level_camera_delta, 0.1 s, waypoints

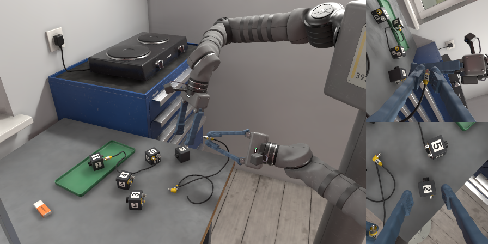R 2 535 808, -23 96 -13, -48 0 88, 56. L 83 500 735, -90 1 44, 22 -86 47, 8. Camera 628, 0 51 86, 100 1 0

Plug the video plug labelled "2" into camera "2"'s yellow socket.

R500500500 L517527518496498488492
